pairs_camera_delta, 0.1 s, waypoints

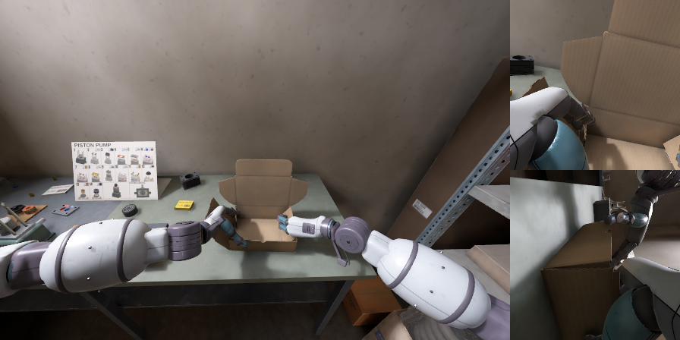R 143 213 713, -15 5 99, -98 -10 -14, 24, tips 22 35 152, 29 85 154, 6 75 154. L -62 218 667, 64 50 58, 31 52 -79, 119, tips 21 21 148, 32 -129 154, 4 -134 152. Base. Head 0 33. Camera 621, 0 -84 -54

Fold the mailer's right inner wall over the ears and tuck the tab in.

R: position x=-1 y=+0 z=+0 rotation rx=-0.2 ry=+0.0 rz=-0.2 grip=-17 thumb thumb_x=+1 thumb_y=+14 thumb_z=-4 index index_x=+0 index_y=-7 index_z=-1 middle middle_x=+0 middle_y=-8 middle_z=-2 | L: position x=+0 y=+1 z=+1 rotation rx=-0.3 ry=+0.2 rz=-0.1 thumb thumb_x=+1 thumb_y=+0 thumb_z=+0 index index_x=-2 index_y=-4 index_z=-3 middle middle_x=+2 middle_y=-1 middle_z=+0 | base forward=+0 left=-1 turn_left=+0.0 | head pan=-0.9 tilt=+0.0
